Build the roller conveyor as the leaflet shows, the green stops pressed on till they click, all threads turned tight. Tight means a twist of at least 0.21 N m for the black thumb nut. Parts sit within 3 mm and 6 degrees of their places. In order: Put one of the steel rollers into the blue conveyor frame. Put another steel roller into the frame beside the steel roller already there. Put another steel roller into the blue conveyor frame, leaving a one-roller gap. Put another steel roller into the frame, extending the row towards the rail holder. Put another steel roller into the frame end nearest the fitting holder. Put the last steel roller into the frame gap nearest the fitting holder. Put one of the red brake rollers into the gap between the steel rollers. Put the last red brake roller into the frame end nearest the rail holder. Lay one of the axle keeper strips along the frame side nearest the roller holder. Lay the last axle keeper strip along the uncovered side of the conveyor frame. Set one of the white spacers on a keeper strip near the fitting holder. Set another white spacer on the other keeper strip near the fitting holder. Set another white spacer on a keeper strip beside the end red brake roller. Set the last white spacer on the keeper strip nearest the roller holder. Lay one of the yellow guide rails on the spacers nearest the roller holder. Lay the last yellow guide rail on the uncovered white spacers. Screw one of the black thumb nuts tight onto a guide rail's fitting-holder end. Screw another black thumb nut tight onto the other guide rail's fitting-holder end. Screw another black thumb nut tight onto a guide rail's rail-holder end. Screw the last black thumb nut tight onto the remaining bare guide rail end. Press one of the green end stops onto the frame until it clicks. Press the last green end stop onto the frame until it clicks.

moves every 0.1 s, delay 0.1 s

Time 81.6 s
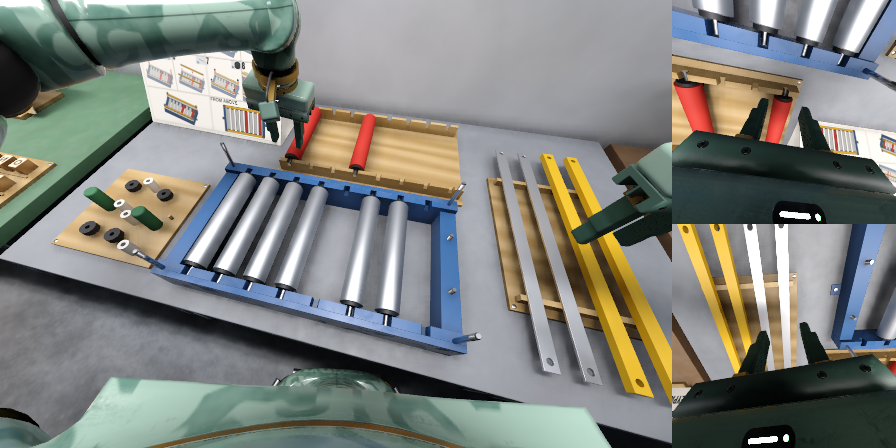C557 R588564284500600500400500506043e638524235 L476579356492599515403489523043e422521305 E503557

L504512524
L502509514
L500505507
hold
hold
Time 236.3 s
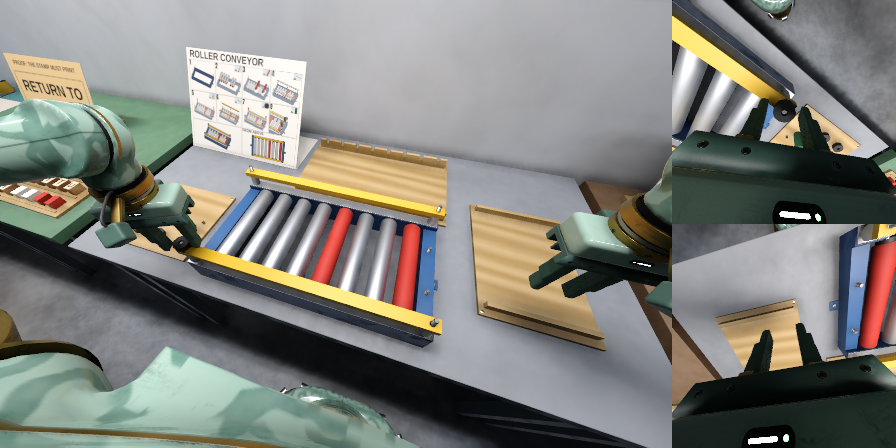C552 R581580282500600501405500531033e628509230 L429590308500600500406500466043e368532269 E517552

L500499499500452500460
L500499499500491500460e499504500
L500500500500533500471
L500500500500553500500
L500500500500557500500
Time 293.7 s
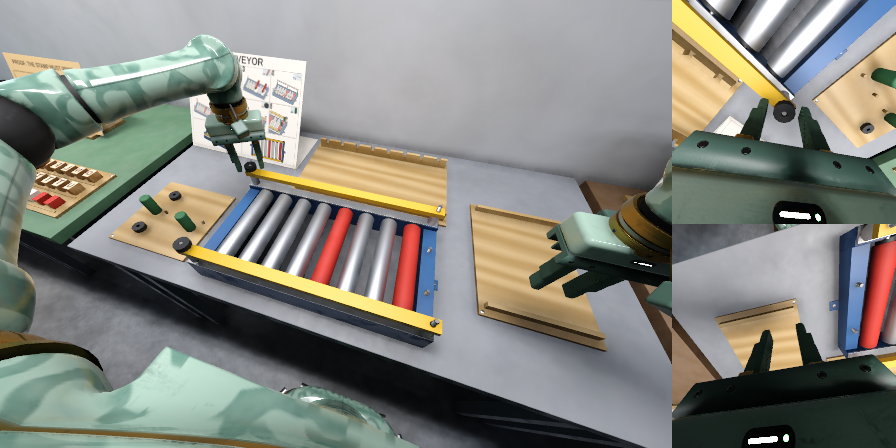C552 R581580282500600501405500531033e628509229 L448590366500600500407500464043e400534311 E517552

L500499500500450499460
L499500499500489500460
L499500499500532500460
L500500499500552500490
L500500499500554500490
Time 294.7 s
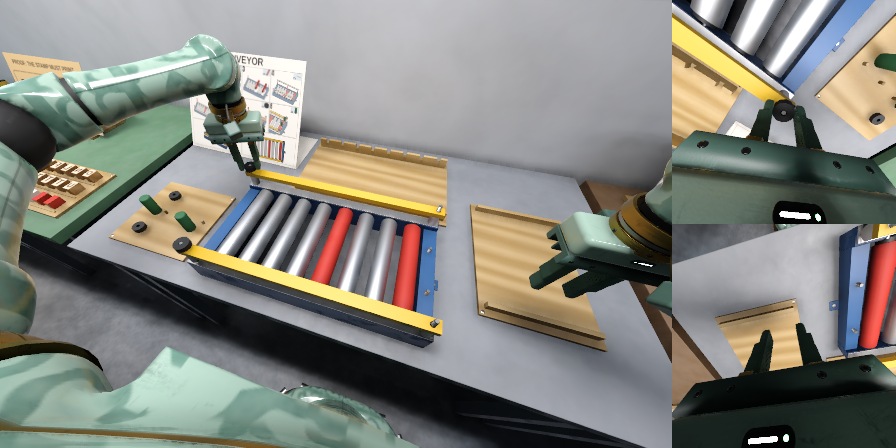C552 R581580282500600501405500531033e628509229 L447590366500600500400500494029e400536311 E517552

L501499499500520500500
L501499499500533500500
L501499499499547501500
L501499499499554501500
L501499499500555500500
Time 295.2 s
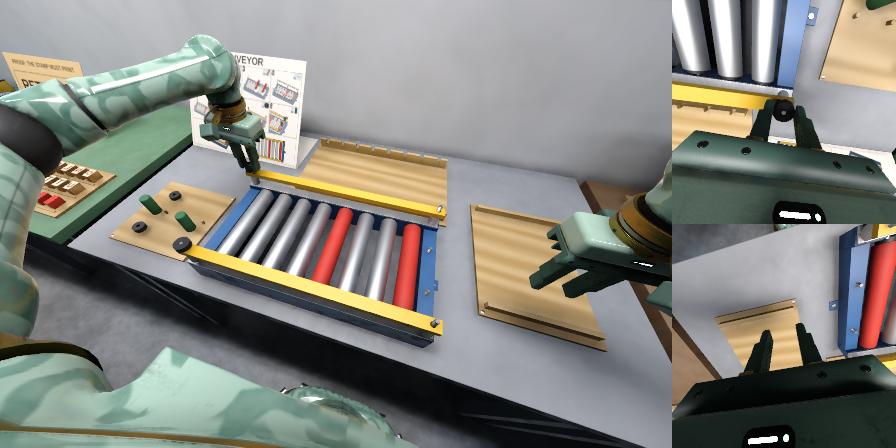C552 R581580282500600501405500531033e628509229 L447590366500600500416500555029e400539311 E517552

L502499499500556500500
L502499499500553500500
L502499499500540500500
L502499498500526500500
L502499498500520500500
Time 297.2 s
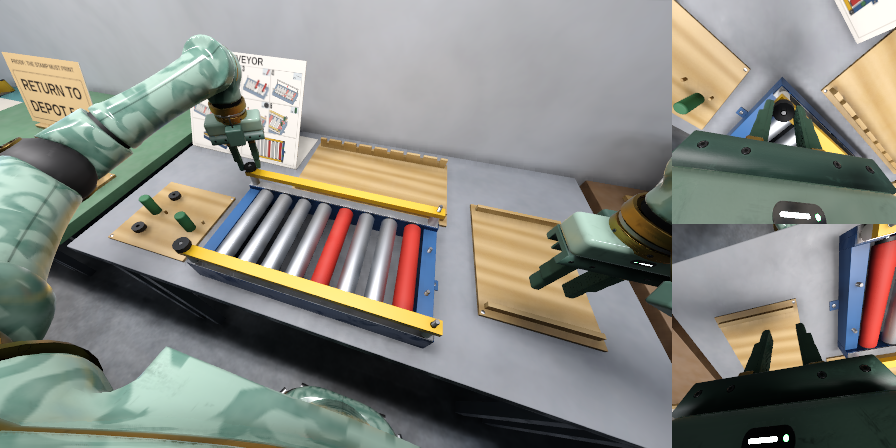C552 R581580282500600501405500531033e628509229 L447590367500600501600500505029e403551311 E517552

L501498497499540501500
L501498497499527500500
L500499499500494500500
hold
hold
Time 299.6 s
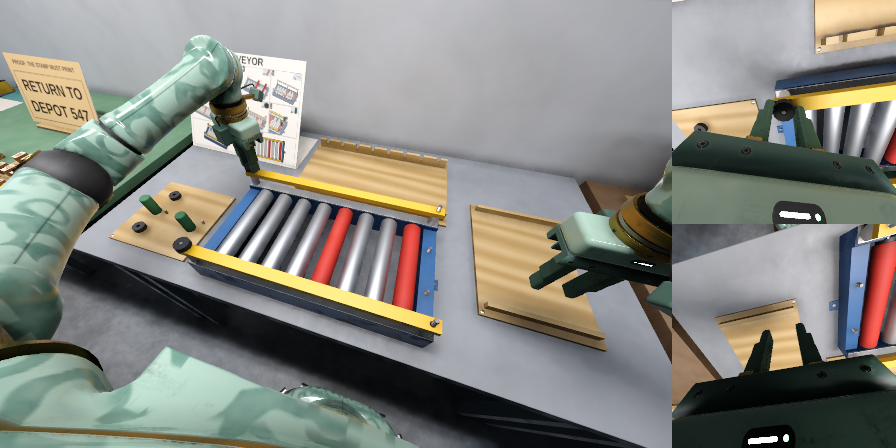C552 R581580282500600501405500531033e628509229 L447590367500600500574500433028e404555312 E517552

L500500499500515500500
L500499499500514500500
L500499500500513500500
L500499500500509500500
hold
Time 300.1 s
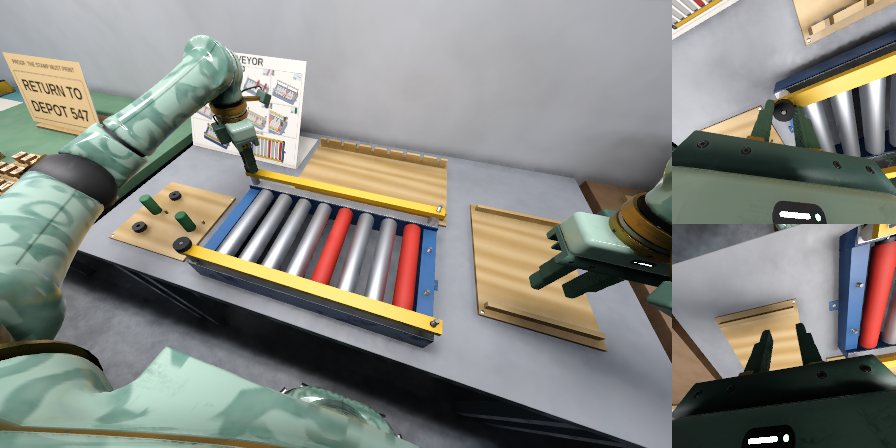C552 R581580282500600501405500531033e628509229 L448590367500600500557500418027e405556312 E517552

hold
L500499500501506500500
L500499500501511500500
L500499500500513500500
L500499500500513501500
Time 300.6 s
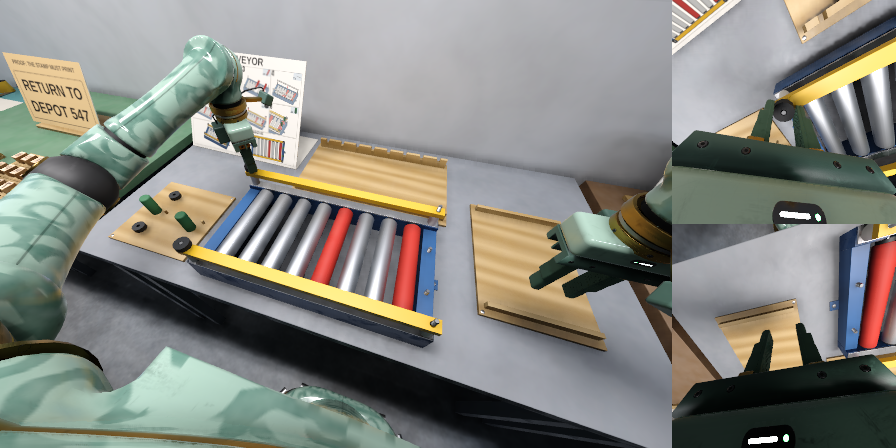C552 R581580282500600501405500531033e628509229 L448590367500600501548501412027e405557312 E517552

L500499500500509501500
hold
hold
L499499500500501500516
hold
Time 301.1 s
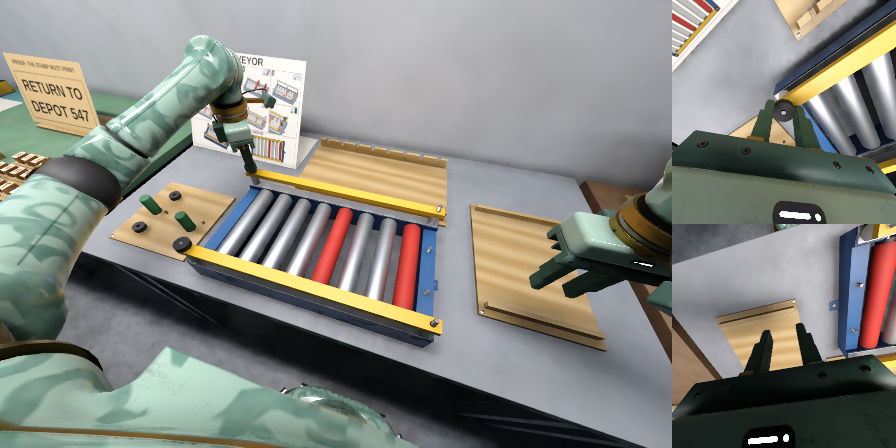C552 R581580282500600501405500531033e628509229 L448590367500600500540501408031e405557312 E517552

hold
hold
L501499499
L500494499501499500500
L498487499501495500500
L490483499500484500500
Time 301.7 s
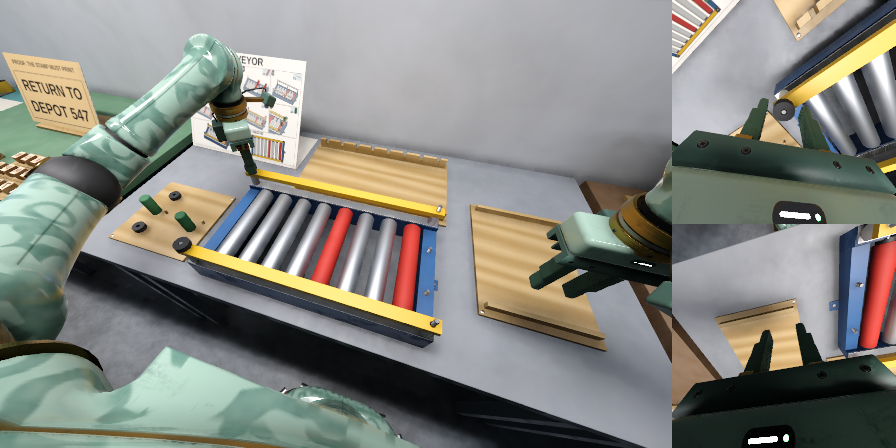C552 R581580282500600501405500531033e628509229 L448589367500600501540501408043e405556312 E517552

L481483499500472499500
L469489499500461499500
L461495499500453499500
L460501499500450499500
L462505499500449500500
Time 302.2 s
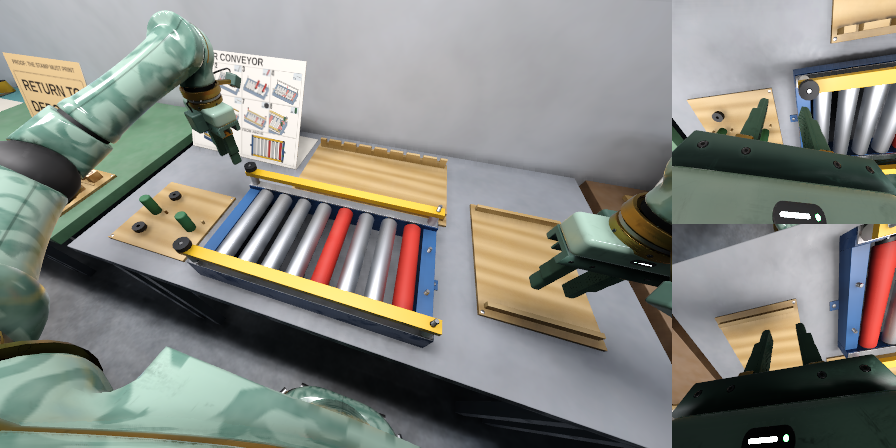C552 R581580282500600501405500531033e628509229 L433583367500600501589500454043e394547306 E517552

L463508499500449500500
L463510499500450500500
L461511500500449500500
L461511500500449499500
L461511499500450500500
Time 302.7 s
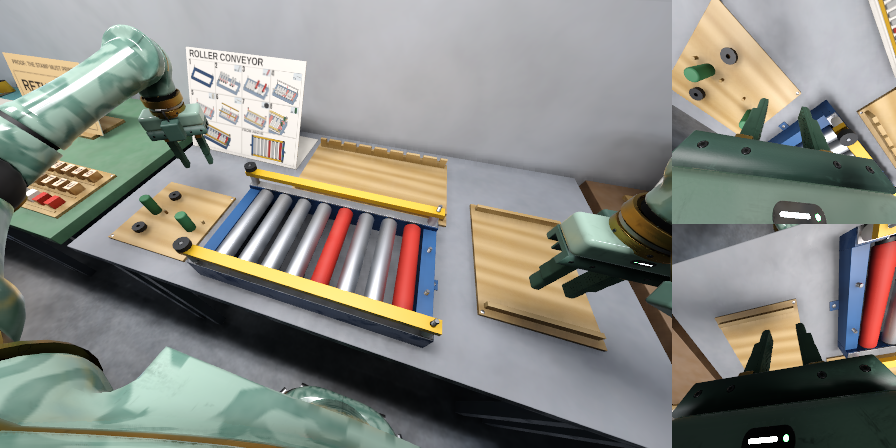C552 R581580282500600501405500531033e628509229 L412588367500600500588500547043e386545299 E517552

L461511499500450500500
L462510499501450500500
L463511499501451500500
L469511499500457500500
L476510499500465500500
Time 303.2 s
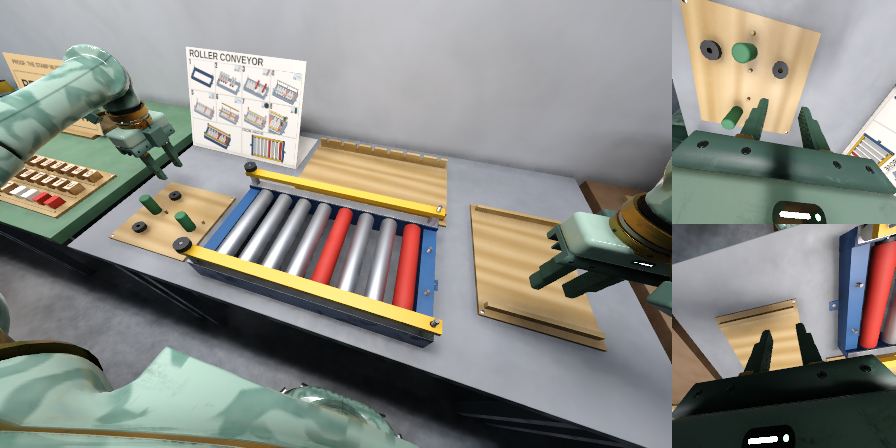C552 R581580282500600501405500531033e628509229 L391595367500600500513500599043e382544294 E517552

L485511500500480500500
L493511500
L498507500
hold
hold
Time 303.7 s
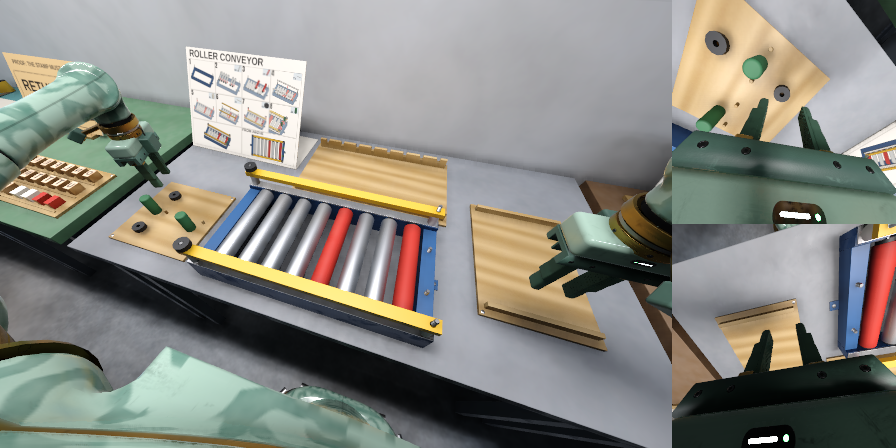C552 R581580282500600501405500531033e628509229 L385600367501600500488500599043e382545294 E517552

hold
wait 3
L501505499
L501511498500499501500
L501518497
L501524497500499500500
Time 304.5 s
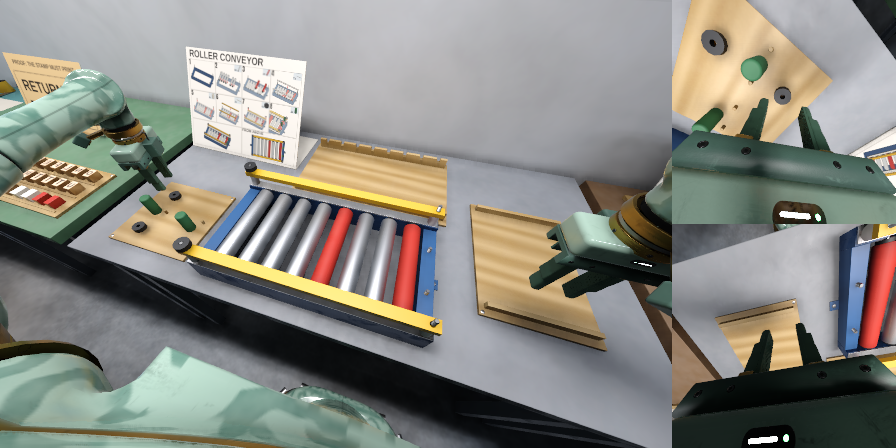C552 R581580282500600501405500531033e628509229 L386604366499600500488500599043e381547294 E517552

L501525498
L500522499
L500516500
L500510500
hold
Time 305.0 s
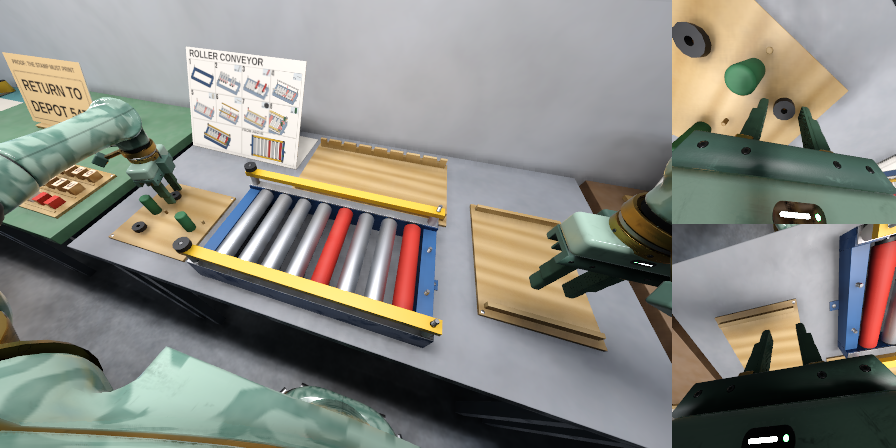C552 R581580282500600501405500531033e628509229 L386615366500600500487500599043e382550294 E517552

L500501499
hold
hold
L500499500500500500460
L500499500500500500460
L500499500500500500464
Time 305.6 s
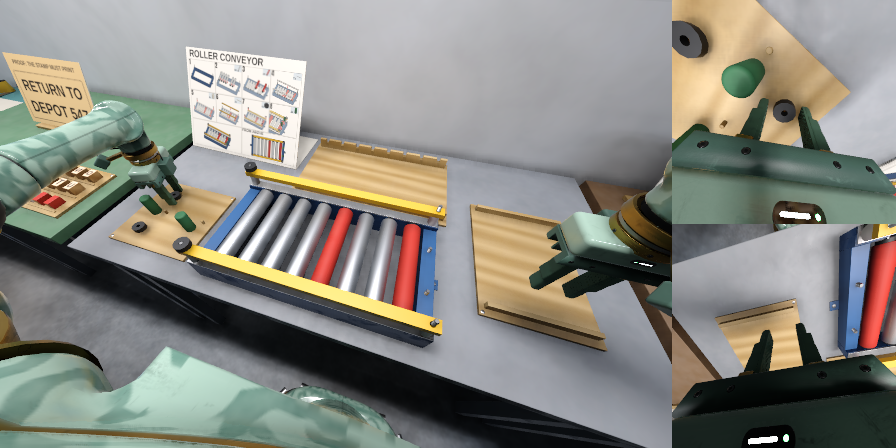C552 R581580282500600501405500531033e628509229 L386615366500600500487500599029e382550294 E517552

hold
L500498499
L500493499
L500485499
L502472499500499500500
L503460498
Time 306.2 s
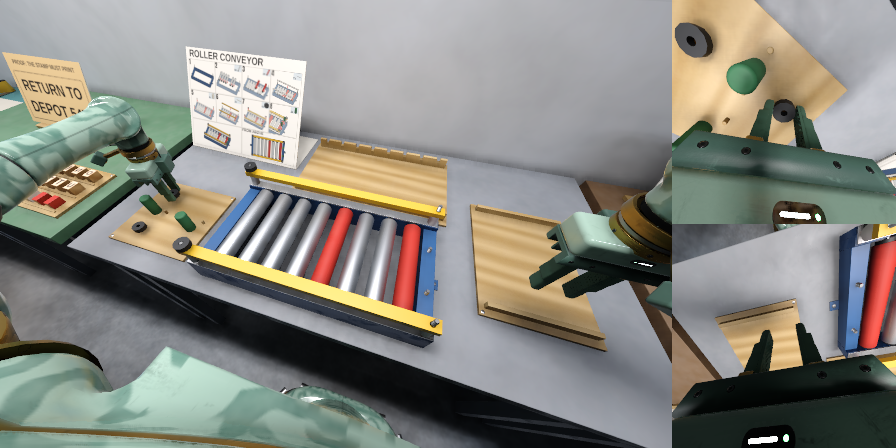C552 R581580282500600501405500531033e628509229 L386612366500600500487500599029e382549293 E517552

L504453497500498500500
L505449496
L510448493499498500500
L516452489499498500500
L527464483500498500500
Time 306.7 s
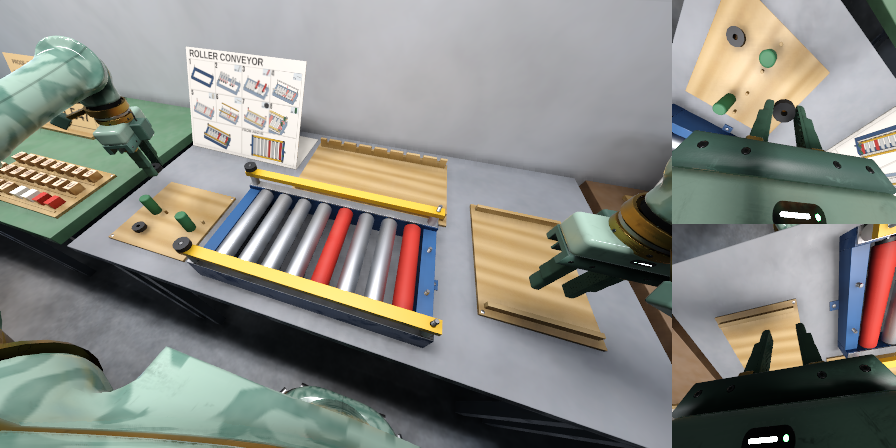C552 R581580282500600501405500531033e628509229 L390585363500600500483500599029e379541292 E517552

L537476477500497500500
L543489473
L545497472499498499500
L546500472499498499500
L547500472499498499500
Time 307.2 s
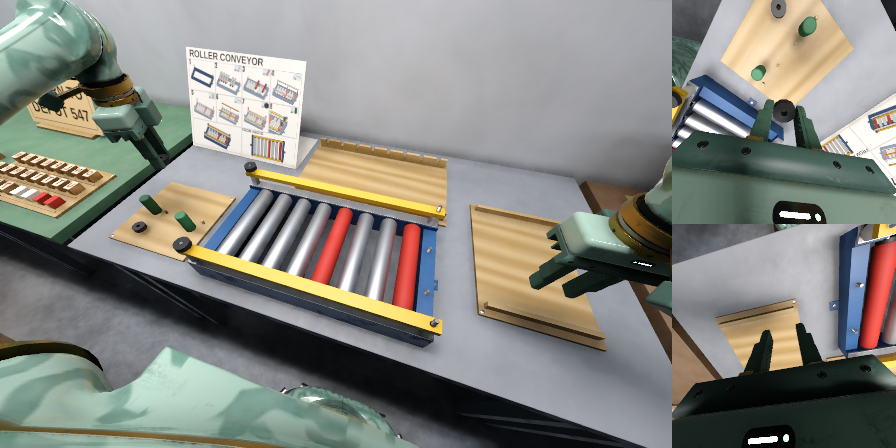C552 R581580282500600501405500531033e628509229 L409576352499600501480498598029e377538289 E517552

L548500471499498499500
L548500471499498499500
L547500471
L547500471499498499500
L547500471
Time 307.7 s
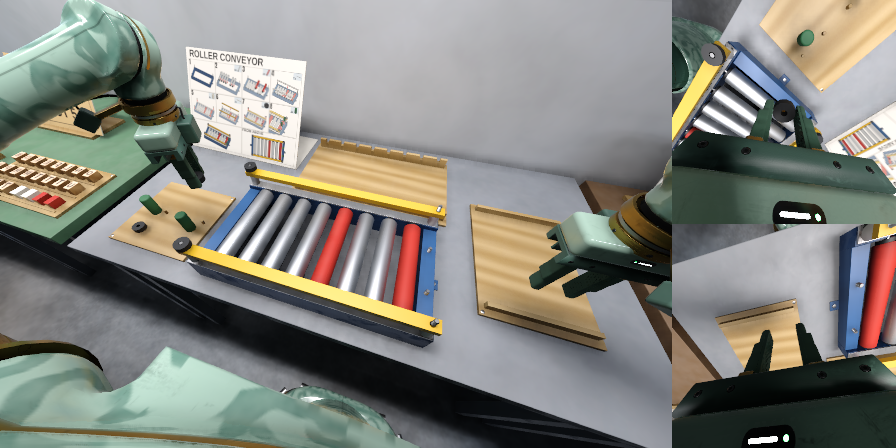C552 R581580282500600501405500531033e628509229 L436576335499600501476499597029e381538294 E517552

L546500472499498499500
L547500472499498499500
L547500471499498500500
L547500471
L547500471500498499500
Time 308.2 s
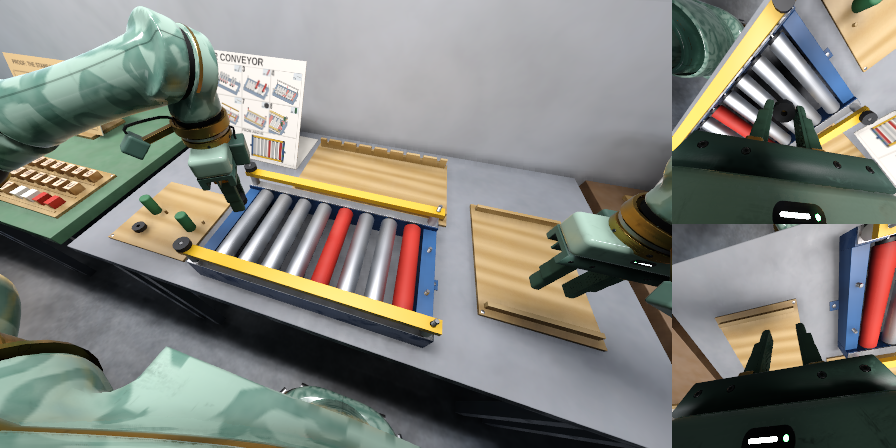C552 R581580282500600501405500531033e628509229 L462576320499600500472499596029e395536308 E517552

L546500471
L546500471499498499500
L547500472499498499500
L547500472500498499500
L547499471500498499500
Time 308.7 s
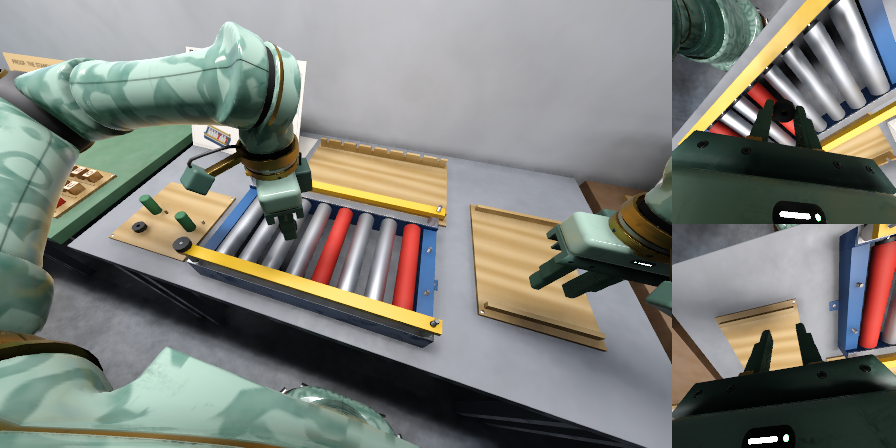C552 R581580282500600501405500531033e628509230 L484576306499600500469499595029e414532319 E517552

L546499472
L546500472499498499500e557494506
L547500471e557496502
L547500471500498499500e557495497
L548500471e557494492
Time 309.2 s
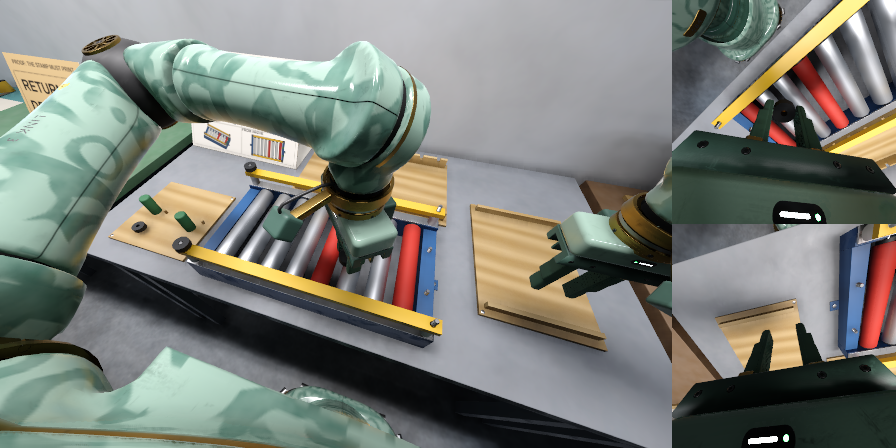C552 R581580282500600501405500531033e628509229 L512576289499600500466500594029e452526323 E517552

L547500472500498498500e554497488
L546500472e550497485
L541500475499498499500e544499484
L534501479500498499500e535501485
L522506486
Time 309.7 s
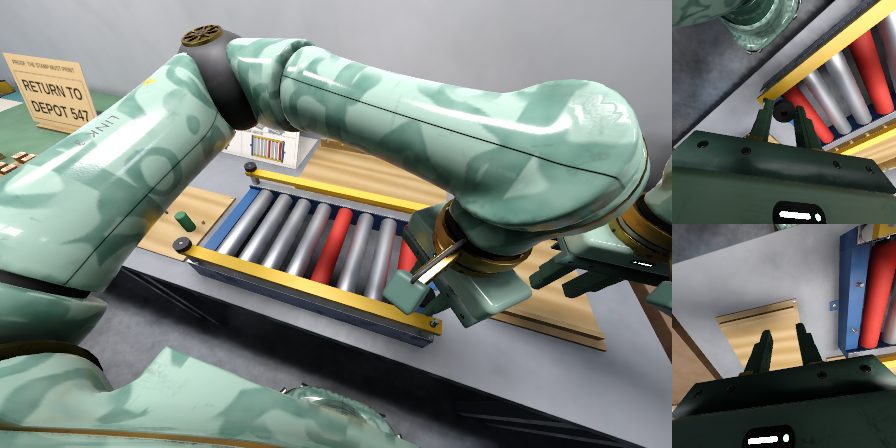C552 R581580282500600501405500531033e628509230 L535576275499600500462499593029e477524315 E517552

L511509493
L504506497
L501502499
hold
hold
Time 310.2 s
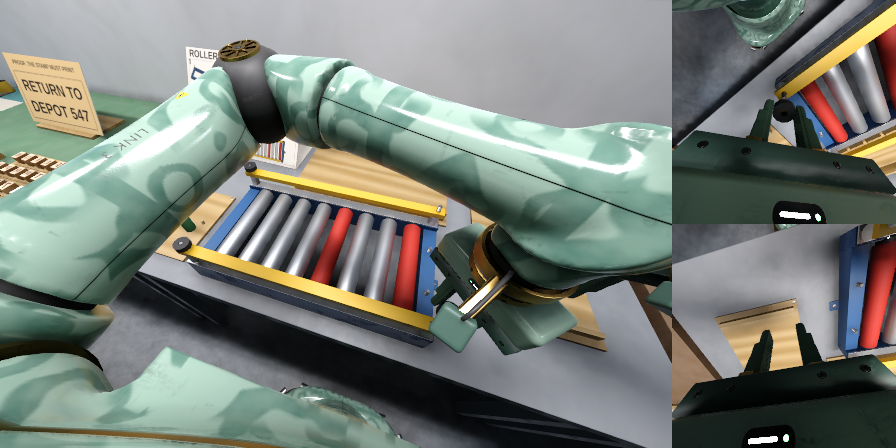C552 R581580282500600501405500531033e628509229 L540579272500600500462500592029e480526313 E517552

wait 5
L499500500
hold
hold
L500499500
hold
hold
L500502499
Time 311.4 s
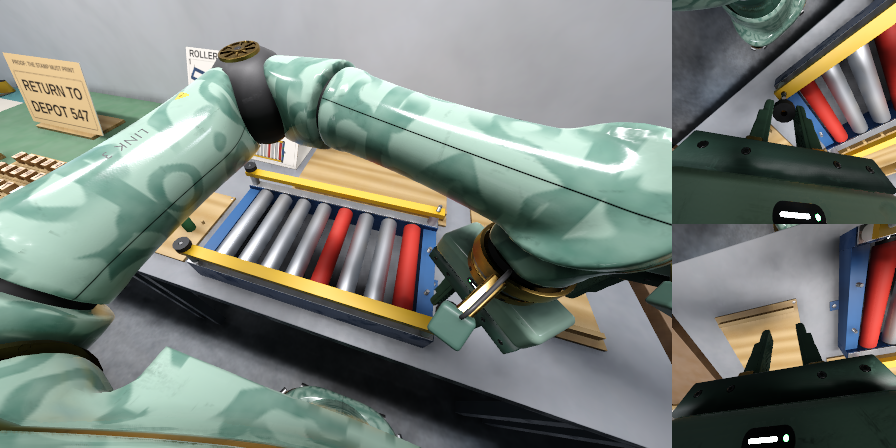C552 R581580282500600501405500531033e628509229 L540579273500600500462500592029e480526314 E517552

L500504499
L499505499
L499505499
L499505499
L500505499
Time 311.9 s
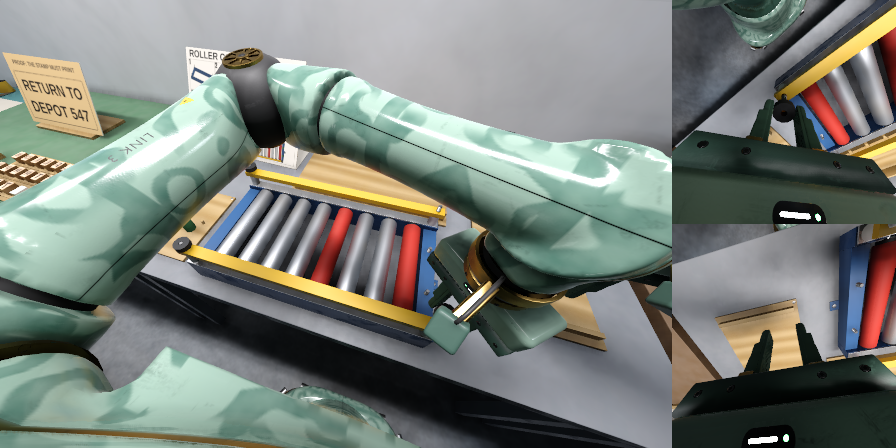C552 R581580282500600501405500531033e628509229 L539582272500600500462500592029e480528314 E517552

L500505500
L500505500
L500504499
L500504499
L500505500
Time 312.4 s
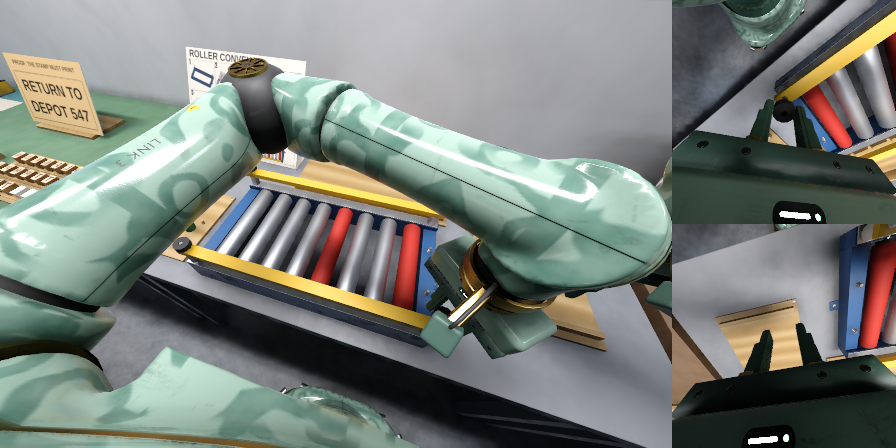C552 R581580282500600501405500531033e628509229 L540585272500600500462499592029e481530314 E517552

L499505500
L499505499
L500505499
L500505500
L500506500
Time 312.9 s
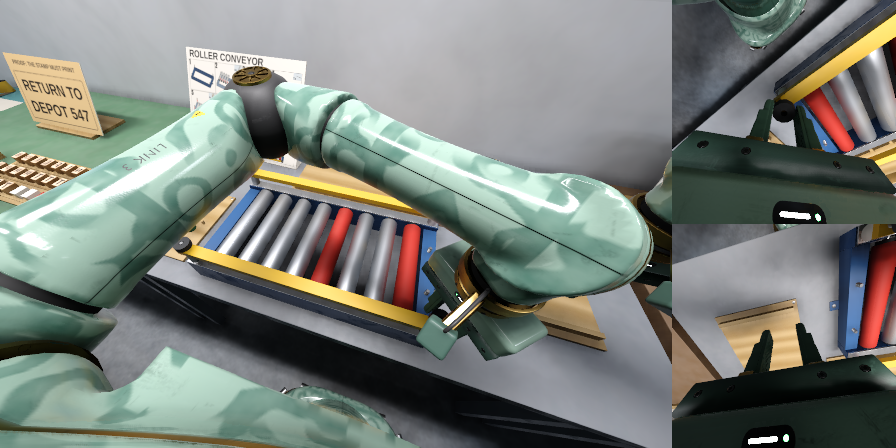C552 R581580282500600501405500531033e628509230 L540588272500600501462499592029e481532314 E517552

L500506499
L500505499
L500505499
L500499499
hold
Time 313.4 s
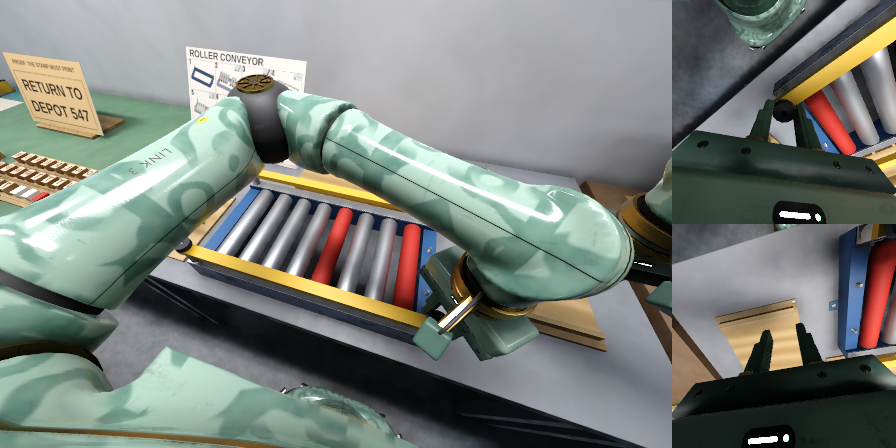C552 R581580282500600501405500531033e628509229 L540590273500600501462499592029e481533314 E517552

hold
hold
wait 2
L500499498499524500500
L500499498499547500500e501522500
L500499498500555500500
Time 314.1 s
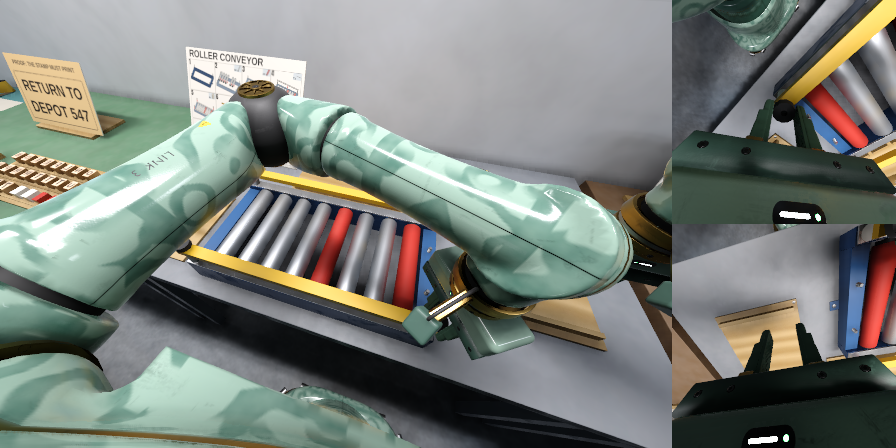C552 R581580282500600501405500531033e628509229 L539589272500600500485500599029e481535314 E517552

L501499498500557500500e502526497
L501499498499557501500
L501499498499557500500e502526495
L501499498500557500500
L501499498500554500500e503523494
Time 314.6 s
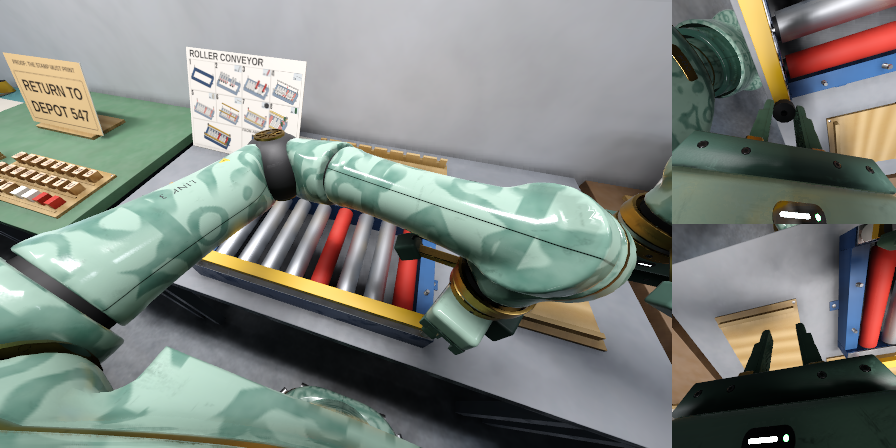C552 R581580282500600501405500531033e628509229 L539590272500600500579500561029e481548313 E517552

L501499498499541500500e502514496
L501499498499528500500
L501499498499521500500
L501499498500519500500e500501500
L501499498500519500500e500497501
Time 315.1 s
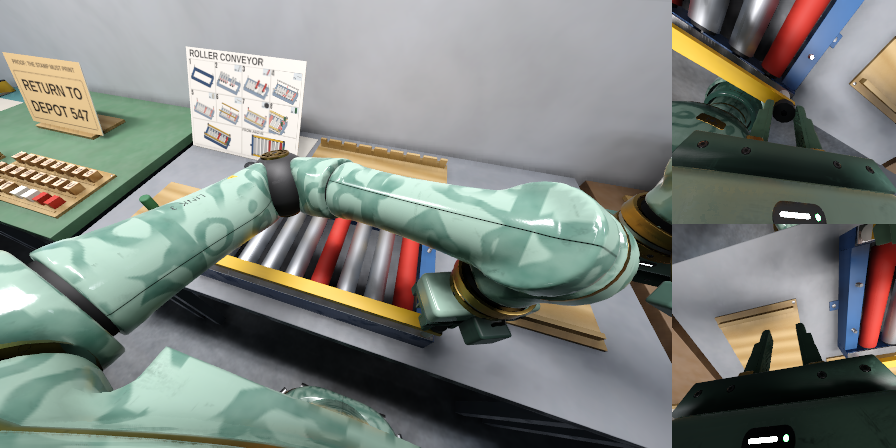C552 R581580282500600501405500531033e628509229 L539590272500600500600500500029e482554311 E517552

L501499498500522500500
L501499498500535500500e500502499
L501499498499549501500e500500500
L501499498500556501500e501499500
L501499498500556501500e501499500
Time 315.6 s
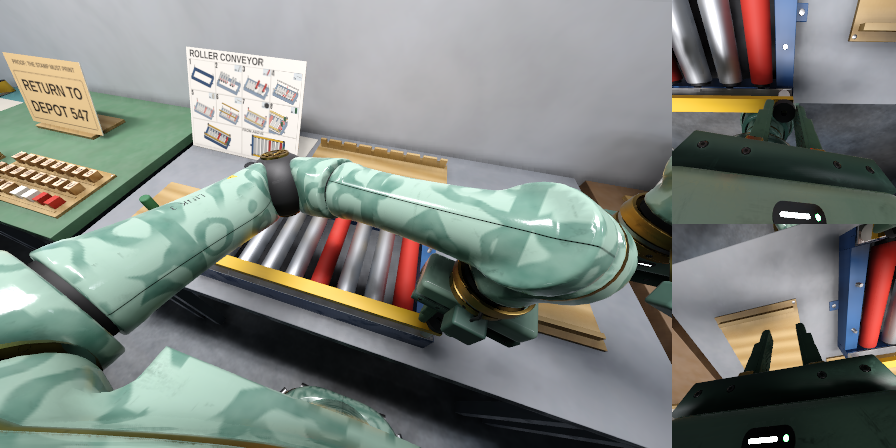C552 R581580282500600501405500531033e628509229 L539590272500600500574500433029e482555311 E517552

L501499498500557500500e500500500
L501499498500557500500e500499500
L501499498500557501500e501499500
L501499498500557501500e501500499
L501499498500557500500e501501499
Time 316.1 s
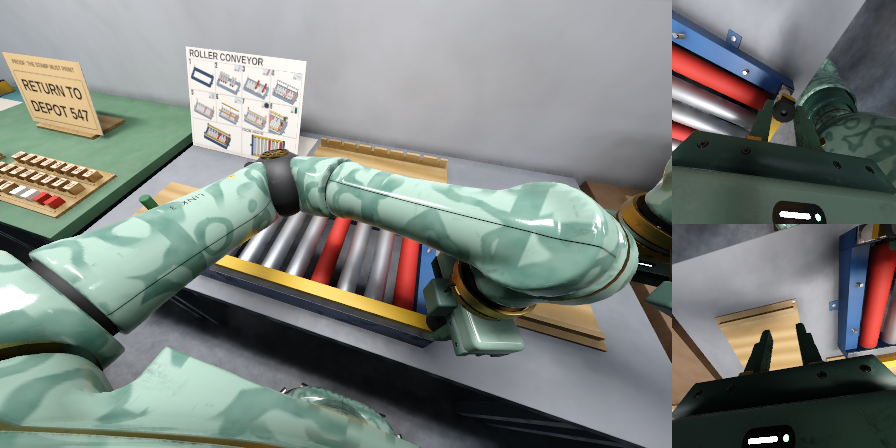C552 R581580282500600501405500531033e628509229 L539590272499600500478500402029e482554311 E517552

L501500498500549500514e500499500
L501500498500508500500
L501499499500465499500
L499499500500445499500
L499499500500441499500
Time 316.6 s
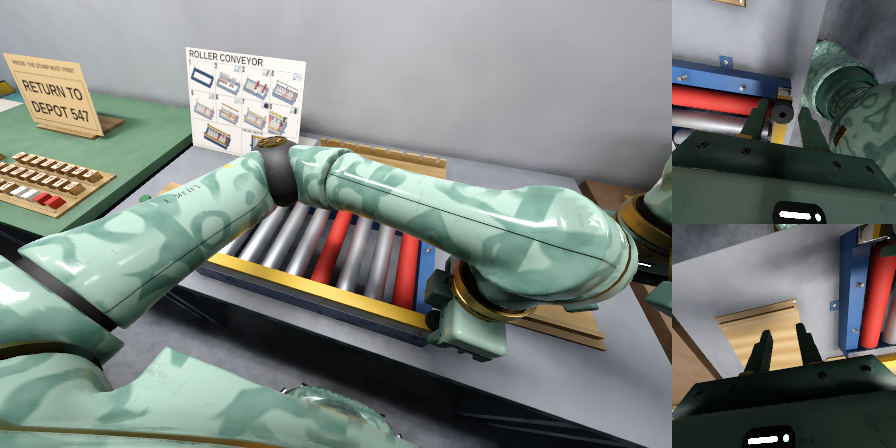C552 R581580282500600501405500531033e628509230 L540590272500600500486500401043e481547313 E517552

L500499500500441499500
L500499500499444500500e498478503
L499499500499458500500
L499500500500473500500
L500500499501479500500
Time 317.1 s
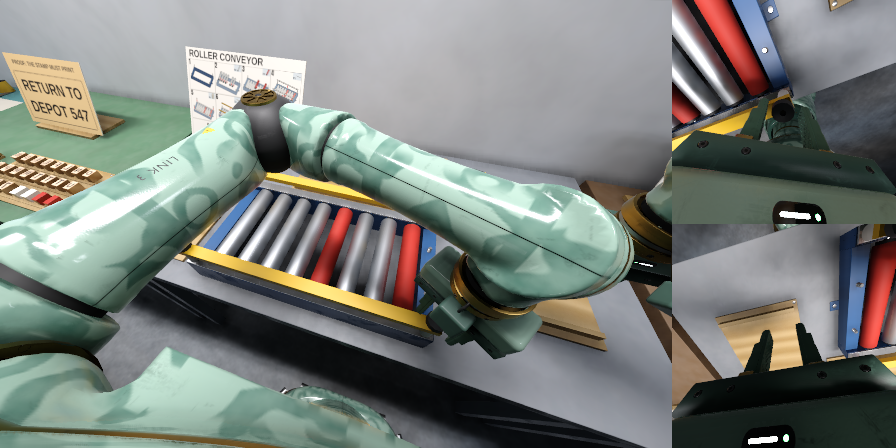C552 R581580282500600501405500531033e628509229 L539590272500600500567500426043e481536314 E517552

L500499499500481500500
L500499500500481499500
L499500500500478500500
L499500499500464500500
L500499499500449500500e499479498
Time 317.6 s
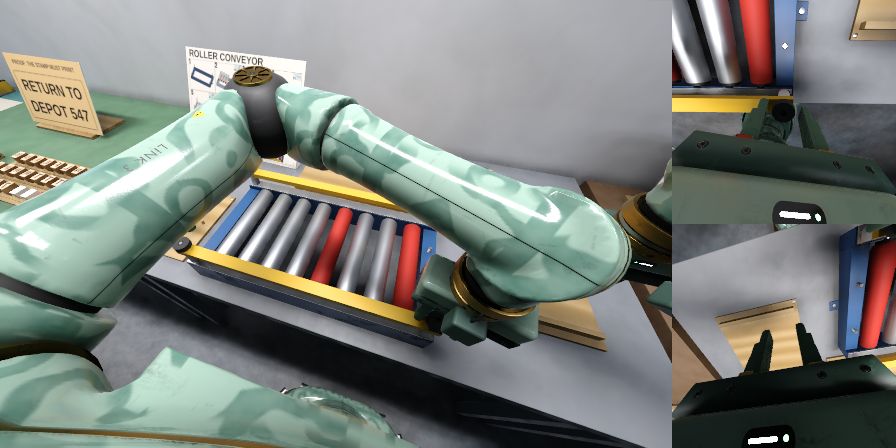C552 R581580282500600501405500531033e628509229 L540590272500600500590500457043e481531314 E517552

L500499500500443500500
L499499500500442500500
L499499500501442499500
L499499499501450500460
L500499499500491500460
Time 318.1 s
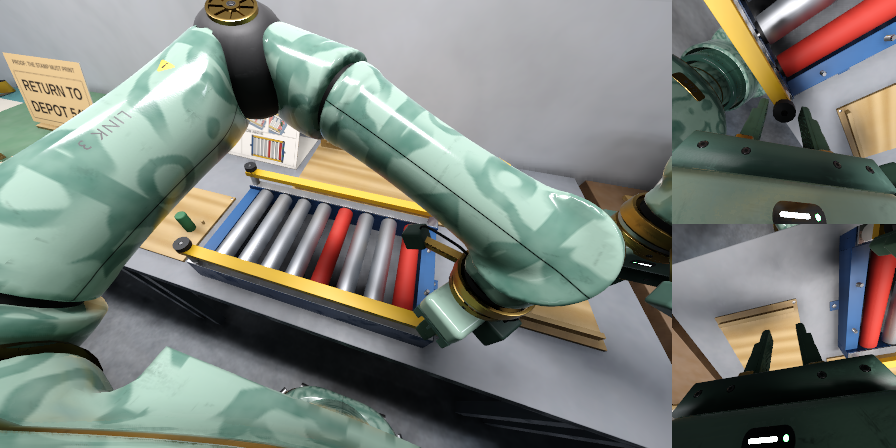C552 R581580282500600501405500531033e628509230 L539590272500600501577500564032e481515310 E517552

L500499499499535500468
L500499499499556500500
L500499499499561501500
L500499499499561501500e498532507
L500499499499561500500
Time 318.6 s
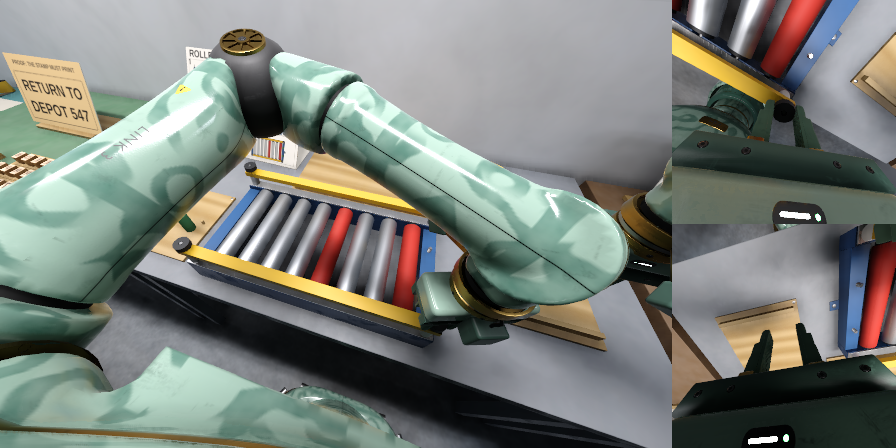C552 R581580282500600501405500531033e628509229 L539590272500600501598500480027e481527314 E517552

L500499498499560500500
L500499498499560501500
L501499498499560501500
L501499498499557501500e502528498
L501499498500544500500
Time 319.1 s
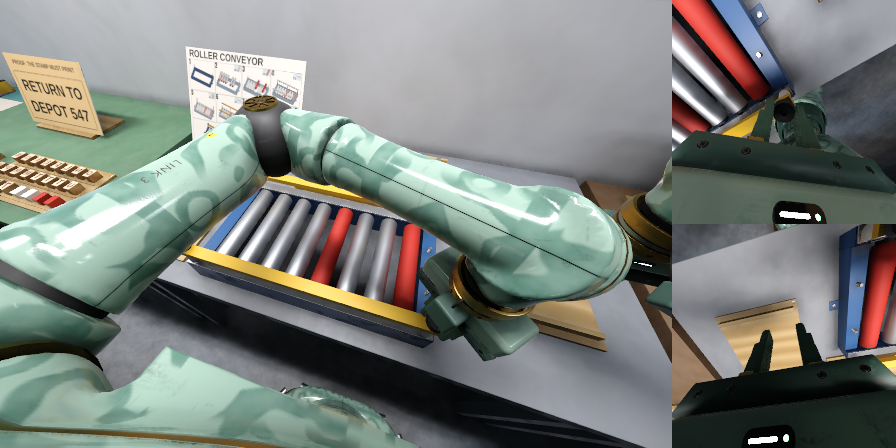C552 R581580282500600501405500531033e628509229 L539590272500600500526500403027e481542314 E517552

L501499498500528500500
L501499498500522500500
L501499498500520500500
L501499498500520500500
L501499498500523500500
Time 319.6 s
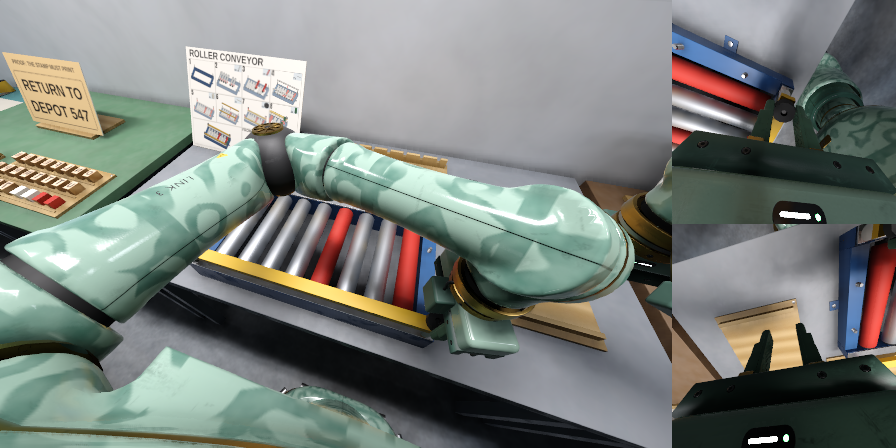C552 R581580282500600501405500531033e628509229 L539590272500600500482500402027e481547313 E517552

L501499498500537500500e502518495
L501499498500547500500
L501499498500534500500
hold
hold
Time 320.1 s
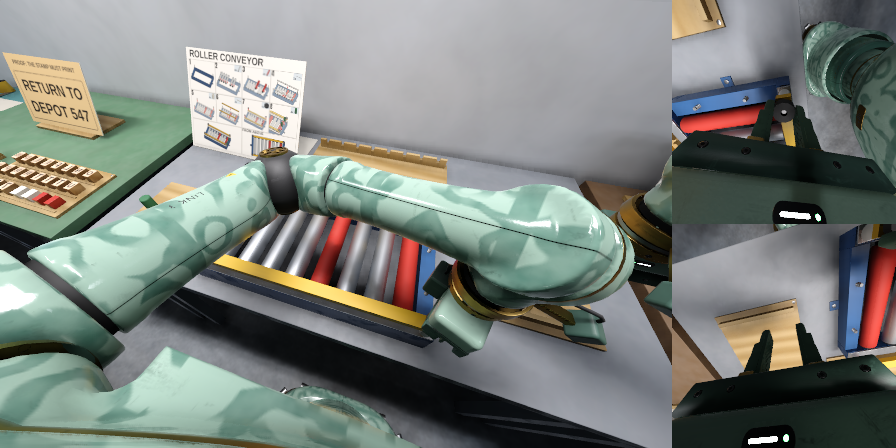C552 R581580282500600501405500531033e628509229 L539590272500600500434500425027e482554311 E517552

hold
L500499499500500500500
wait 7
L500499499500478500516
L501499498500455499500
L501499498500446499500e499478505
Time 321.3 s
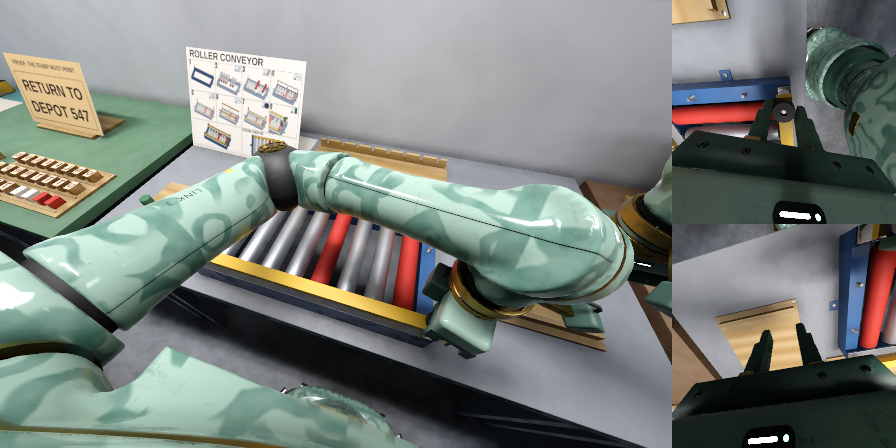C552 R581580282500600501405500531033e628509230 L540590272500600500461500408043e481550313 E517552

L500499499500446500500
L499499500500446500500
L499499500500445499500e497478503
L499499500500446499500
L500500500500446500500
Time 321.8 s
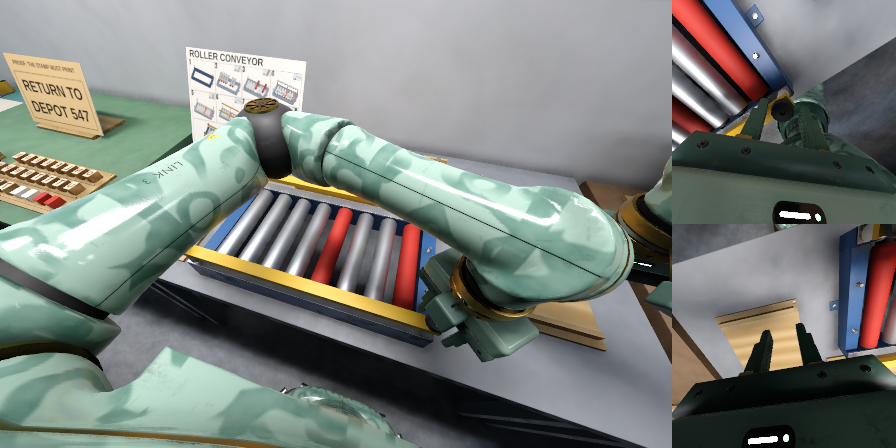C552 R581580282500600501405500531033e628509230 L539590272500600500559500420043e481537314 E517552

L500500500500446500500
L499499500500446499500e500479498
L499499500500446499500
L499499500500446500500
L500499499500446500500
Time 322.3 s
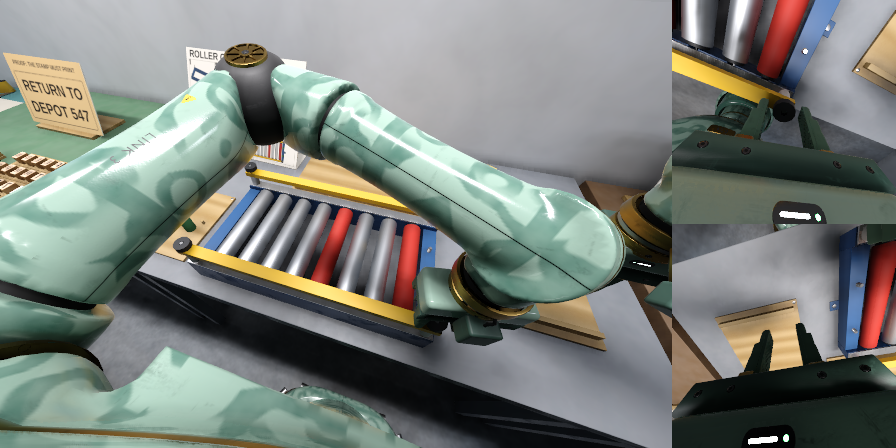C552 R581580282500600501405500531033e628509230 L539590272500600500600500510043e481524313 E517552

L500499499500446500500
L499499499500446500500
L499499500500446500500
L500500500500446500500
L500500500500446500500
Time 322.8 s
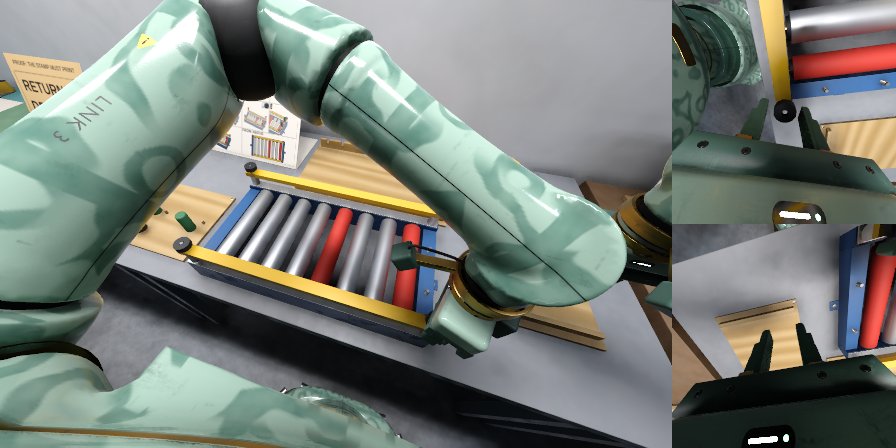C552 R581580282500600501405500531033e628509230 L540590272500600500543500590043e482510308 E517552

L499499499501446499500
L499499499501445499500
L499499500500446500500
L500499500500447500500
L500499500500446500500e503487488
